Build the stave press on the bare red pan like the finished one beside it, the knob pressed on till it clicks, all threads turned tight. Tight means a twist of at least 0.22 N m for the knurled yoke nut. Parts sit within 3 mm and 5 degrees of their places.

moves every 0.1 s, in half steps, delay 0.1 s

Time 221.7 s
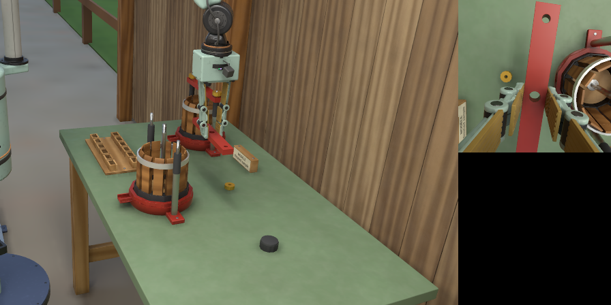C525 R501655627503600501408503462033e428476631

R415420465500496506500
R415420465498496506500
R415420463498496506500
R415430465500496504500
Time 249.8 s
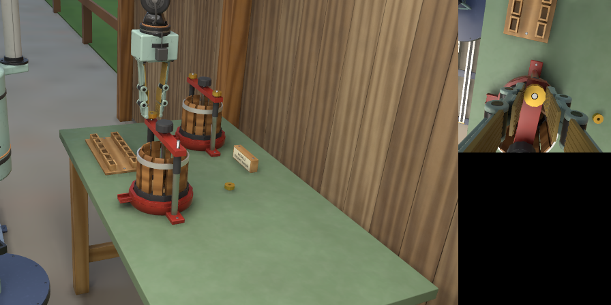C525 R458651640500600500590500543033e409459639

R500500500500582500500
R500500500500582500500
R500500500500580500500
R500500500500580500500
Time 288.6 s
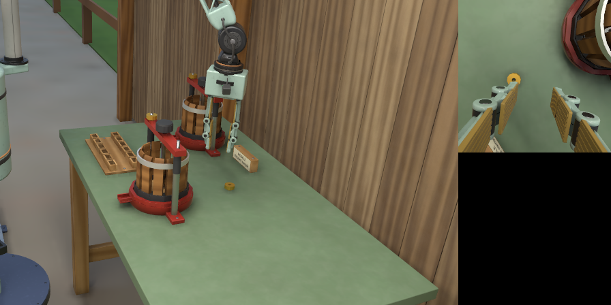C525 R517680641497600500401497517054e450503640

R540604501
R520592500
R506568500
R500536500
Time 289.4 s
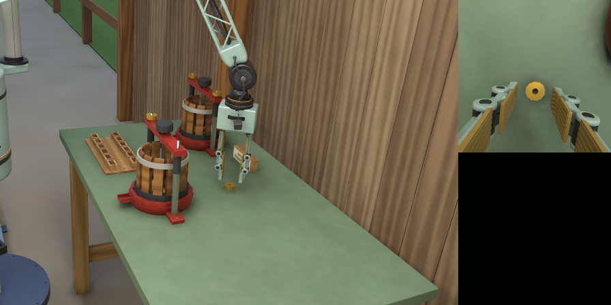C525 R525702641500600500401500517054e459519640

R498512500
R498526500
R500536500
R500534500500500500460
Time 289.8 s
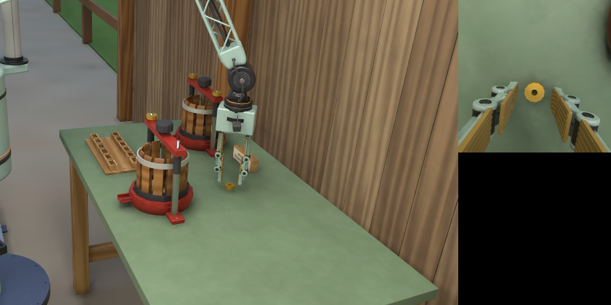C525 R524706641500600500401500517054e461523640

R500522500500500500460
R500510500500500498460
R500500500500500498460
R500498500500500500466
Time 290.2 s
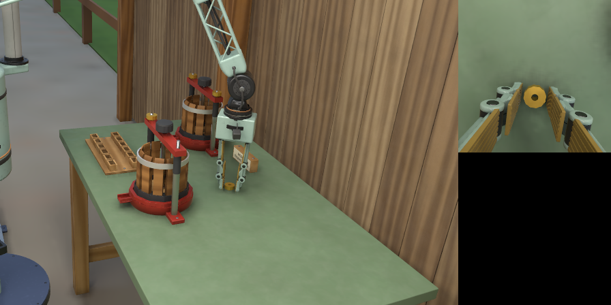C525 R524710641500600500401500517033e462525640

R500500500
R500498500
R500480500
R500456500
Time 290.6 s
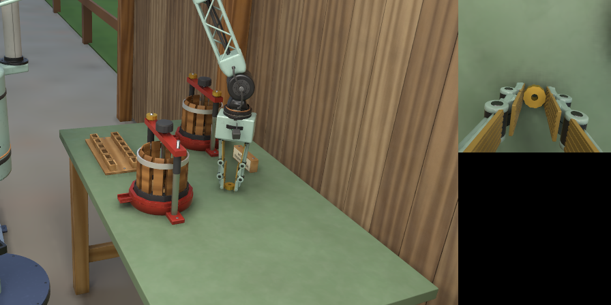C525 R524710641500600500401500517033e462525640

R496424498500494500500
R493400491500486500500
R482396478500466502500
R473406466500446504500
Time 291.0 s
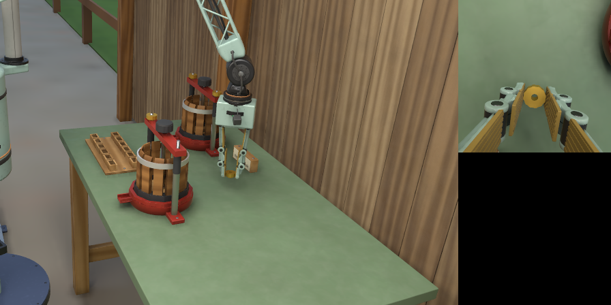C525 R523692640502600500400502508033e453508639

R465426457500434504500
R464438455500428504500
R464446455500426502500
R464450455498428504500
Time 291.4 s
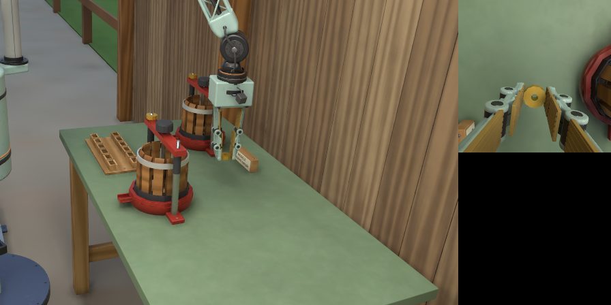C525 R517678632501600500406502466033e446498634

R464450455498428504500
R464450455498428504500
R464448453500428502500
R464448455500428502500
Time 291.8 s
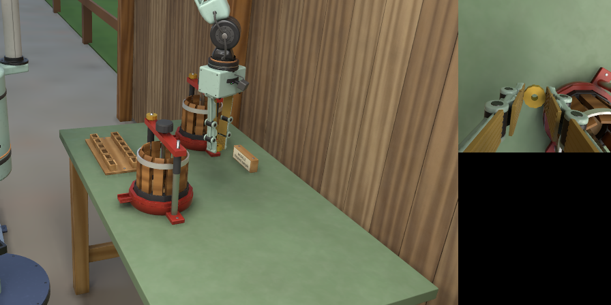C525 R508665621501600500443501418033e436485626

R464450455498428502500
R466450455498428502500
R464448455498428504500
R464448455498428504500
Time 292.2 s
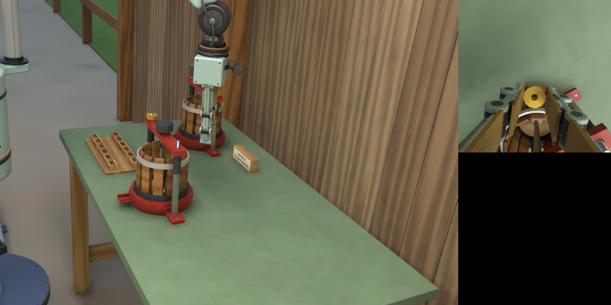C525 R501656613501600500488501401033e429477622

R464450455498428502500
R464450455500428502500
R466448455500428502500
R465450457498428502500
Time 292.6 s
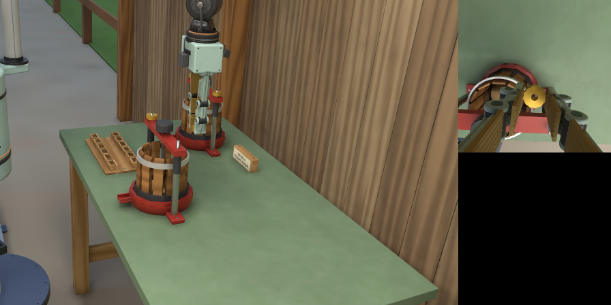C525 R493645603501600501541500409033e419469617

R463454457498428502500
R465460457498430502500
R469494459498438504500
R475536468498450502500
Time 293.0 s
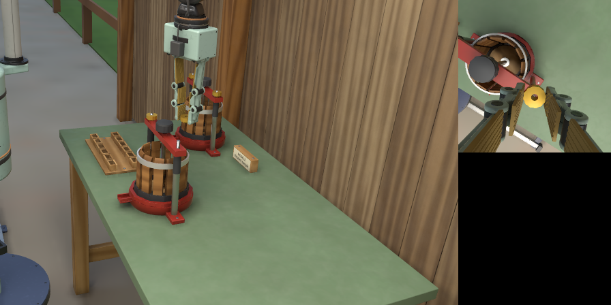C525 R485634592501600501586499449033e409461612

R488560481498468502500
R495556494
R498534500
hold
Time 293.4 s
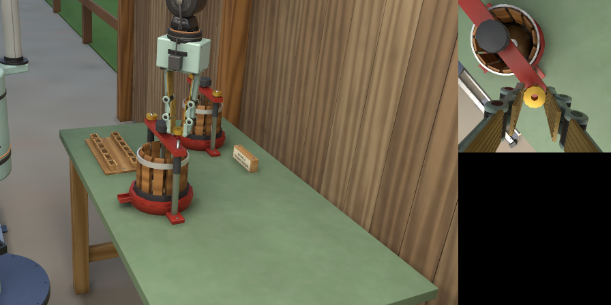C525 R482645589500600500594500466033e414467609

hold
R500500500
hold
hold
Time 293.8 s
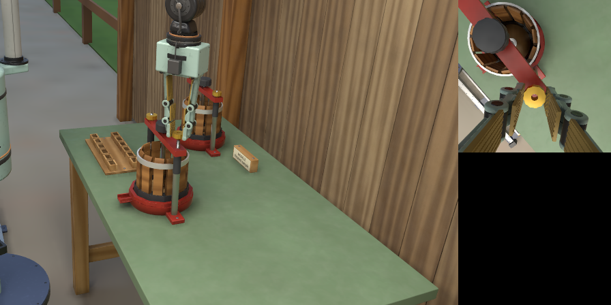C525 R482646589500600500594500466033e414466609

hold
R500502502
R500504502
R500508500
R500508500
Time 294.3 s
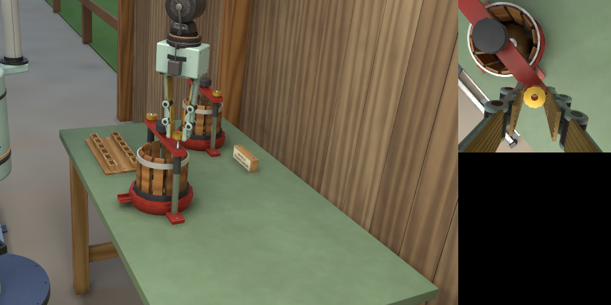C525 R482646589500600500594500466033e415467609

R500508500
R500508500
R500510500
R500510500
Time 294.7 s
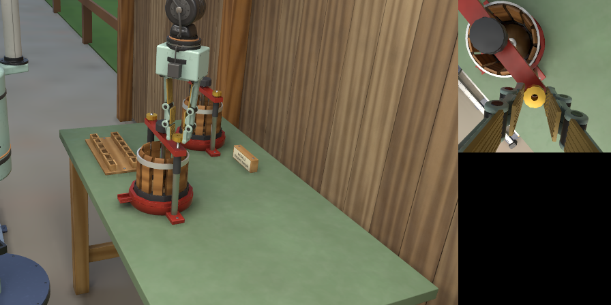C525 R482649589500600500594500466033e416468608

R500508500
R500508500
R500508500
R500506500
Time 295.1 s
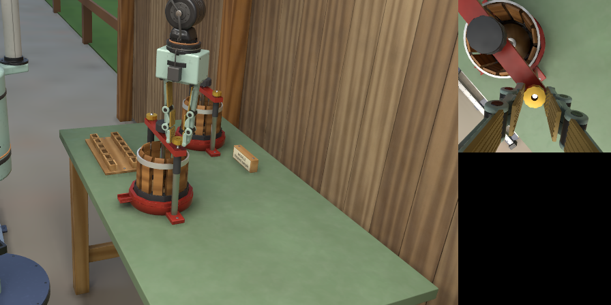C525 R482651589500600500594500466033e417469608

R500504500
hold
hold
hold
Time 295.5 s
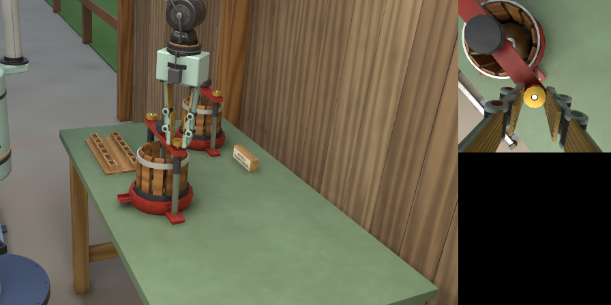C525 R482652589500600500594500466033e418470608

hold
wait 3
R498500500500534500500
R498500500500568500500
R498500500500580500500
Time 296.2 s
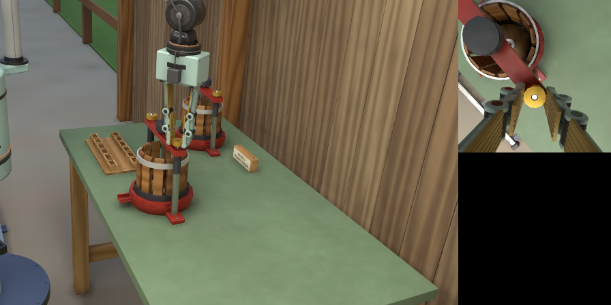C525 R482652589500600500587500450033e418470608

R498500500500580500500
R498500500500580500500
R498500500500580500500
R498500500500582500500
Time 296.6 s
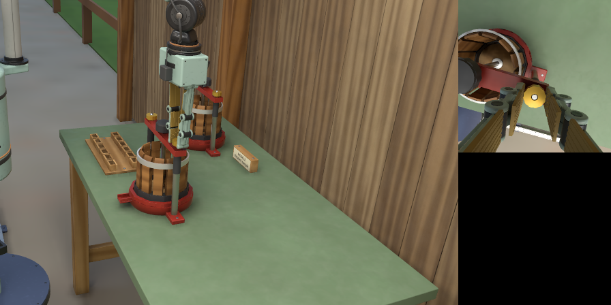C525 R482652589500600500550500414033e418470608

R498500500500582500500
R498500500500580500500
R498500500500580500500
R498500500500582500500
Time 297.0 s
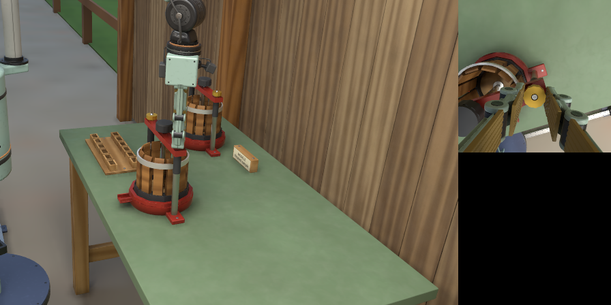C525 R482652589500600500485500401033e418470608

R498500500500582500500
R498500500500582500500
R498500500500580500500
R498500500500580500500
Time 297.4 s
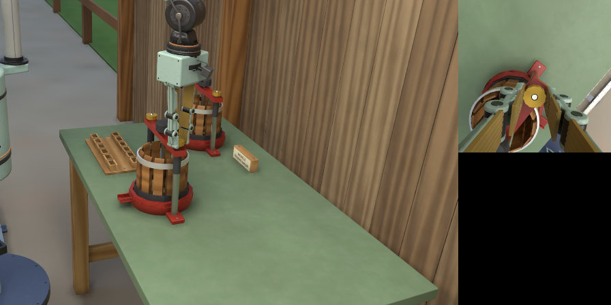C525 R482652589500600500431500428033e418470608

R498500500500582500500
R498500500500582500500
R498500500500580500500
R498500500500580500500
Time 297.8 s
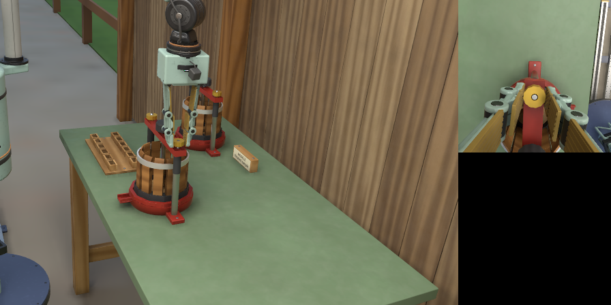C525 R482652589500600500404500473033e418470608

R498500500502580500500
R498500500500582500500
R498500500500582500500
R498500500500580500500
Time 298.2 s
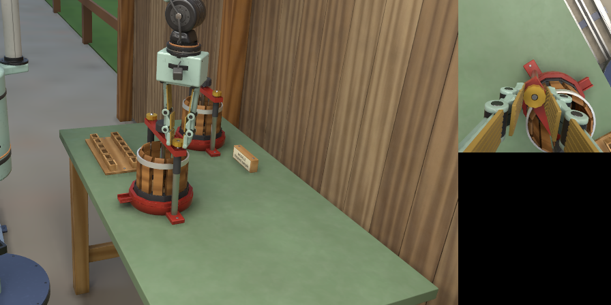C525 R482652589500600500405500532033e418470608

R498500500500580500500
R498500500500582500500
R498500500500582500500
R498500500500580500500
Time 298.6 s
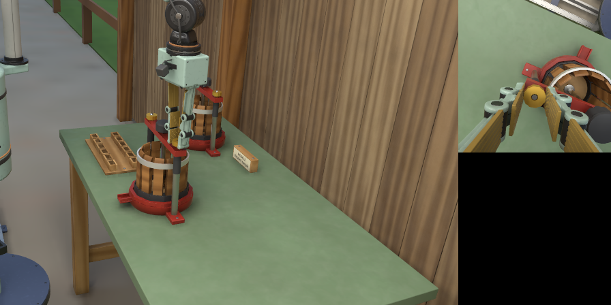C525 R482652589500600500441500581033e418470608

R498500500500580500500
R500500500500574502510
R498500500500550500500
R500500500500516500500
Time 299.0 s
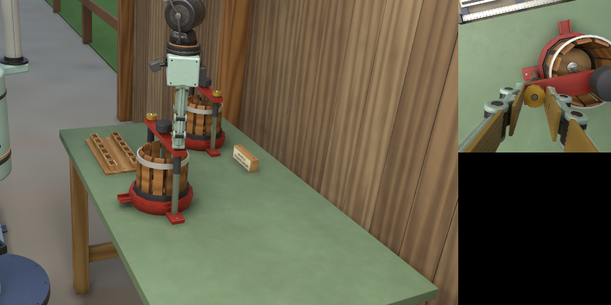C525 R482652589500600500495500600033e418470608

R500500500500468500500
R500500500500432500500
R500500500500420500500
R500500500500418500500
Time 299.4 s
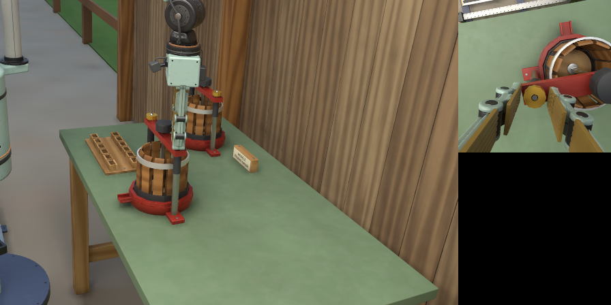C525 R482652589500600500479500598043e418470608

R500500500500418500500
R500500500500418500500
R500500500500420500500
R500500500500420500500
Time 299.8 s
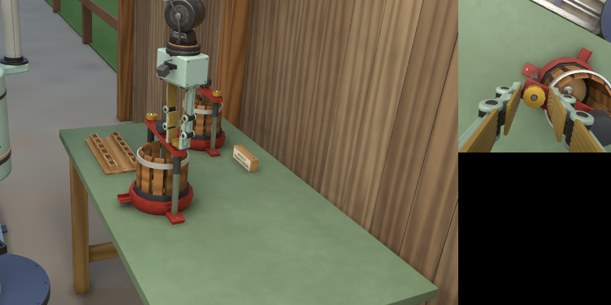C525 R482652589500600500421500561043e418470608

R500500500500418500500
R500500500500418500500
R500500500500420500500
R500500500500420500500
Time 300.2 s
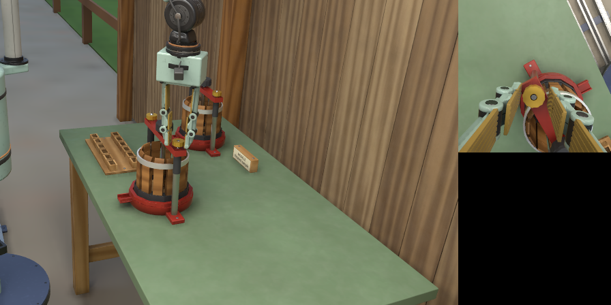C525 R482652589500600500401500512043e418470608

R500500500500418500500
R502500500500418500500
R500500500500420500500
R500500500500420500500
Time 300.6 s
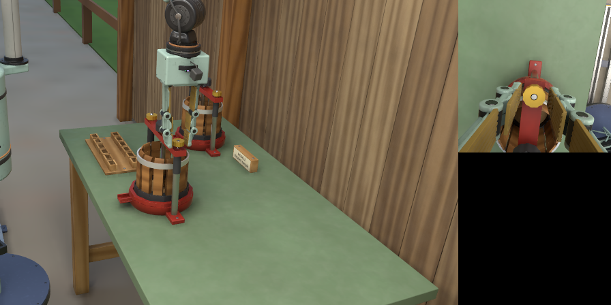C525 R482652589500600500412500452043e418470608

R500500500500420500500
R500500500500418500500
R500500500500418500500
R500500500500420500500
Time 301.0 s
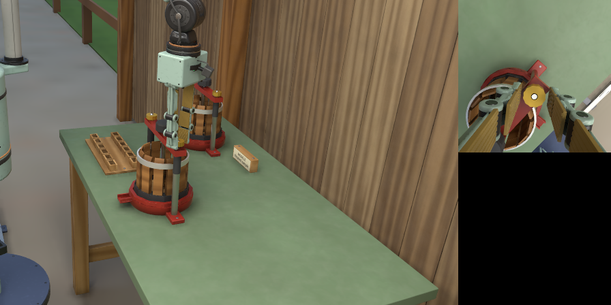C525 R482652589500600500456500410043e418470607

R500500500500420500500
R500500500500418500500
R500500500500418500500
R500500500500420500500
